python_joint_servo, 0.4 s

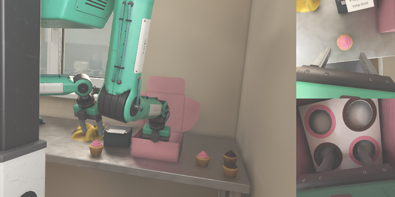R joints 1 -9 -3 81 -6 -66 -9, 514 -145 800, 27 6 -96, 22 -98 0, 63. L joints -8 17 -44 111 -8 -78 45, 356 78 885, 34 -3 -94, -6 -100 1, 76. Torso joints 907. Base. Camera -540 -558 1187, 91 40 -14, 41 -91 7
right.servo_j([0.010, -0.149, -0.055, 1.414, -0.108, -1.156, -0.151])
right.gripper.move(0.063)
left.servo_j([-0.146, 0.294, -0.773, 1.935, -0.135, -1.363, 0.781])
left.gripper.move(0.076)
torso.move(0.907)
base.move(0.000, 0.000, 0.000)

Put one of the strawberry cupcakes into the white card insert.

right.servo_j([-0.020, -0.162, -0.068, 1.651, -0.120, -1.363, -0.157])
right.gripper.move(0.076)
left.servo_j([-0.144, 0.293, -0.772, 1.928, -0.133, -1.358, 0.781])
